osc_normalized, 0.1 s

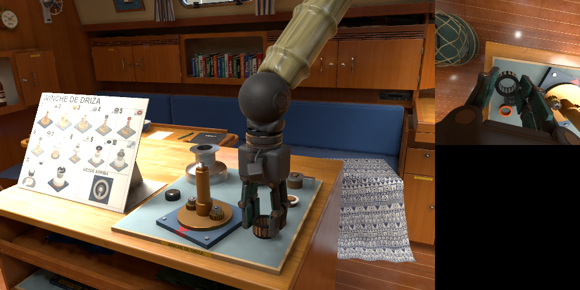R 671 -26 87, 0 1 -100, 99 -10 0, 43. Base. Camera 446 522 435, 48 -82 -32, -87 -49 -5

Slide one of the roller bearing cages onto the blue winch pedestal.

[0.069, -0.024, 0.119, 0.000, 0.000, 0.000, 0.34, 0.000, 0.000, 0.000]
